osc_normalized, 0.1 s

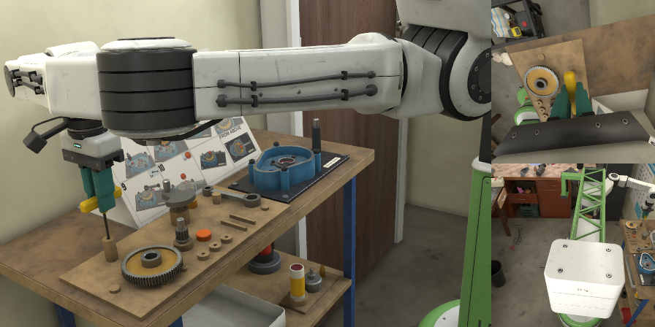R 569 -474 983, 1 0 -100, 12 -99 0, 15. Base. Camera 983 283 1376, -65 -65 -38, -68 73 -7

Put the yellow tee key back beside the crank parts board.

[0.000, 0.000, 0.000, 0.000, 0.000, 0.000, 0.46, 0.000, 0.000, 0.000]
